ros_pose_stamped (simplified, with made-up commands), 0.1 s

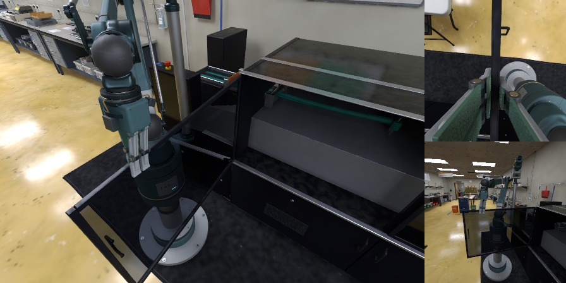R 399 -128 1216, 8 -10 -99, -90 -44 -2, 12. Camera 875 -155 1660, -65 40 -65, 53 85 -1
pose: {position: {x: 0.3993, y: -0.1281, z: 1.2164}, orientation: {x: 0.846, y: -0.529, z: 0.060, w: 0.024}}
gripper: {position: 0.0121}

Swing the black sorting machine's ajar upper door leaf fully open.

pose: {position: {x: 0.3494, y: -0.1489, z: 1.2164}, orientation: {x: 0.825, y: -0.561, z: 0.056, w: 0.037}}
gripper: {position: 0.0000}
